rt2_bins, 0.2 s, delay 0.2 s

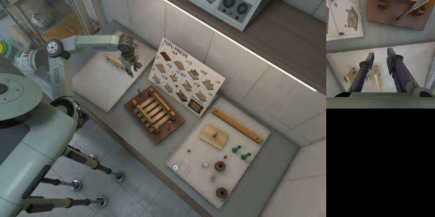R 656 -91 143, 0 -1 -100, -98 21 -1, 34. Base. Camera 138 -581 1212, 34 19 -92, 49 -87 1

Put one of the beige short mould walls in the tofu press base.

0 141 169 124 129 127 136 183 128 128 128
